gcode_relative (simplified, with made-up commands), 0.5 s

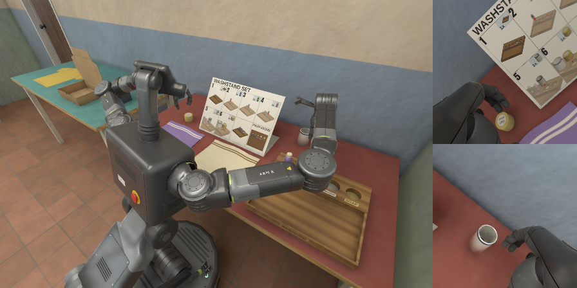R 688 -302 147, -1 1 -100, 98 19 -1, 78, tips 15 0 125, 24 93 126, 7 93 126, -10 40 66, -21 39 60. L 418 295 169, 0 0 -100, -100 0 0, 57, tips 15 -11 124, 24 -83 125, 6 -83 126, -10 -40 66, -22 -39 59. Base. Camera -154 -526 707, 54 55 -64, 70 -72 -2

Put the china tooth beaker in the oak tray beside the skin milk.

T1 G91 G1 X70.6 Y49.9 Z-31.2 A-0.2 B-0.3 C4.2 S78.3
T2 G91 G1 X0.1 Y1.1 Z-0.4 A0.0 B0.0 C0.0 S57.0
